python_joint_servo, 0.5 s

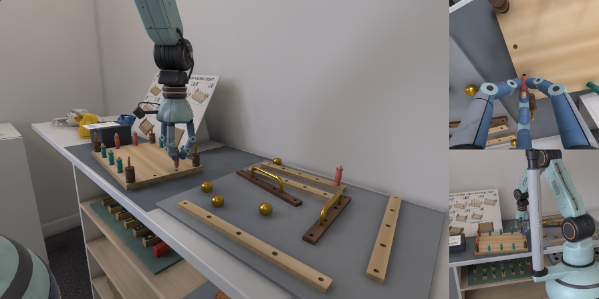R joints -23 27 110 -5 36 -12, 412 186 65, 0 0 -100, 78 63 0, 9, tips 0 -13 146, 11 6 146, -11 6 146. Torso joints 280. Base. Camera 33 -362 284, 69 66 -30, 70 -71 3
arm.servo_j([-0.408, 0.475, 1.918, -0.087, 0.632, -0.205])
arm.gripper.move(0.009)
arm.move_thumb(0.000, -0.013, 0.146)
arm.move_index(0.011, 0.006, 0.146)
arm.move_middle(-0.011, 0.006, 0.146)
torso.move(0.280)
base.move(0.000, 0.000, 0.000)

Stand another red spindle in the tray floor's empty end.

arm.servo_j([-0.407, 0.504, 1.923, -0.091, 0.598, -0.200])
arm.gripper.move(0.000)
arm.move_thumb(0.000, -0.002, 0.141)
arm.move_index(-0.004, -0.002, 0.138)
arm.move_middle(0.002, -0.001, 0.139)
